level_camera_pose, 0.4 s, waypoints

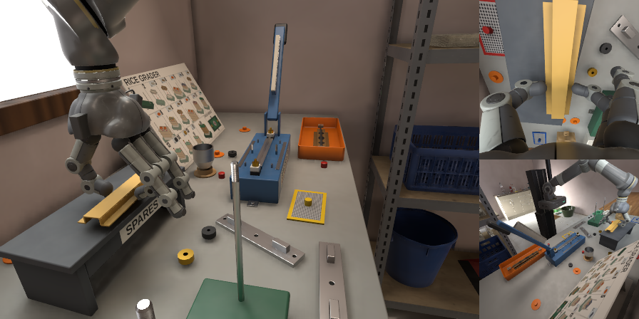R -203 239 430, 0 100 0, 98 0 -21, 43, tips 0 -34 158, 30 101 173, 0 33 161, -30 109 169. Base. Camera 356, -2 39 92, 100 4 0
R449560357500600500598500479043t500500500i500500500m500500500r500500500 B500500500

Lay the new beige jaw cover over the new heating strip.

R461558371500600500598500479028t500503499i500499500m500495498r500492504
